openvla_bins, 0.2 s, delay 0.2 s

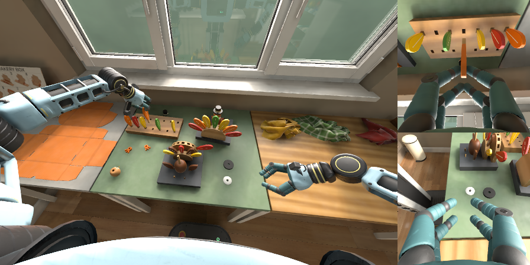R 255 179 498, -72 36 59, 11 -79 61, 23, tips 19 -20 131, 19 20 131, -19 20 131, -19 -20 131. L -272 -136 671, 9 19 98, -98 -17 13, 3, tips 19 10 130, 19 -10 130, -19 -5 131, -19 6 131. Base. Camera 634, 0 -63 -78

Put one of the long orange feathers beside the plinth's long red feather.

128 128 128 128 128 128 53 128 128 128 128 128 128 128 128 128 128 128 128 168 144 115 109 146 167 0 128 128 128 128 128 128 128 128 128 128 128 128 128 128 128
